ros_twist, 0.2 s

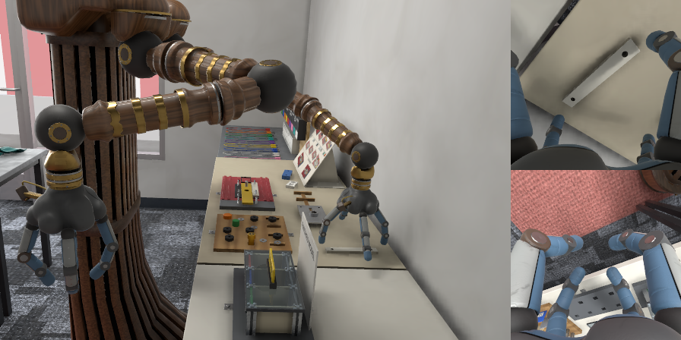R 48 -721 198, 0 0 -100, 94 34 0, 60, tips 0 -40 179, 40 0 179, 0 40 179, -40 0 179. L 740 -206 44, 0 0 -100, -100 -4 0, 184, tips 0 102 179, 144 0 159, 0 -102 179, -146 0 157. Base. Camera 349 -1459 644, 5 96 -29, 100 -3 5

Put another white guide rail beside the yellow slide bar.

right_twist: {linear: {x: 0.000, y: 0.000, z: 0.000}, angular: {x: 0.00, y: 0.00, z: 0.00}}
right_gripper: {position: 0.060}
right_thumb: {thumb_x: 0.000, thumb_y: 0.000, thumb_z: 0.000}
right_index: {index_x: 0.000, index_y: 0.000, index_z: 0.000}
right_middle: {middle_x: 0.000, middle_y: 0.000, middle_z: 0.000}
right_ring: {ring_x: 0.000, ring_y: 0.000, ring_z: 0.000}
left_twist: {linear: {x: -0.002, y: -0.004, z: -0.012}, angular: {x: 0.00, y: 0.00, z: 0.00}}
left_gripper: {position: 0.184}
left_thumb: {thumb_x: 0.000, thumb_y: 0.000, thumb_z: 0.000}
left_index: {index_x: 0.000, index_y: 0.000, index_z: 0.000}
left_middle: {middle_x: 0.000, middle_y: 0.000, middle_z: 0.000}
left_ring: {ring_x: 0.000, ring_y: 0.000, ring_z: 0.000}
cmd_vel: {linear: {x: 0.000, y: 0.000}, angular: {z: 0.00}}
